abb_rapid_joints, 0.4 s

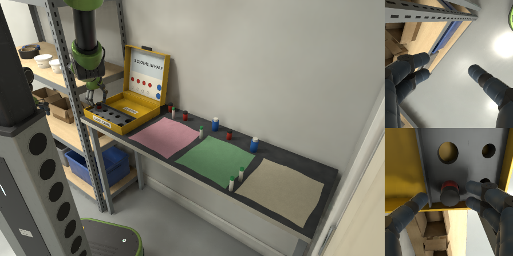R joints -44 24 54 -40 -64 -102, 517 114 62, 0 0 -100, -94 35 0, 48, tips 0 -36 146, 12 29 147, -12 29 146. L joints 9 -36 118 0 -94 1, 269 251 82, 47 8 -88, -87 -15 -48, 50, tips 0 34 145, 12 -32 147, -12 -32 147. Torso joints 779. Base. Camera -577 -662 718, 82 19 -54, 24 -97 2
T_ROB_R: MoveAbsJ [-44.1,24.3,53.5,-40.0,-64.3,-102.1], vmax, fine, tool0;
T_ROB_R: g_MoveTo 48.3;
T_ROB_R: Set_thumb [0.0,-36.0,146.3];
T_ROB_R: Set_index [11.5,29.5,146.5];
T_ROB_R: Set_middle [-11.5,29.3,146.5];
T_ROB_L: MoveAbsJ [8.6,-35.8,118.3,0.2,-93.9,1.2], vmax, fine, tool0;
T_ROB_L: g_MoveTo 49.6;
T_ROB_L: Set_thumb [0.0,34.2,145.4];
T_ROB_L: Set_index [11.5,-32.5,146.7];
T_ROB_L: Set_middle [-11.5,-32.5,146.7];
Set_torso [778.6];
Set_base [0.0,0.0,0.0];

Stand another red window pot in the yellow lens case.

T_ROB_R: MoveAbsJ [-44.0,22.2,62.5,-38.1,-69.6,-107.0], vmax, fine, tool0;
T_ROB_R: g_MoveTo 43.8;
T_ROB_R: Set_thumb [0.0,-31.2,145.4];
T_ROB_R: Set_index [11.5,29.6,146.5];
T_ROB_R: Set_middle [-11.5,29.0,146.4];
T_ROB_L: g_MoveTo 49.9;
T_ROB_L: Set_thumb [0.0,34.4,145.4];
T_ROB_L: Set_index [11.5,-32.8,146.8];
T_ROB_L: Set_middle [-11.5,-32.8,146.8];
Set_base [-0.1,-0.1,0.0];
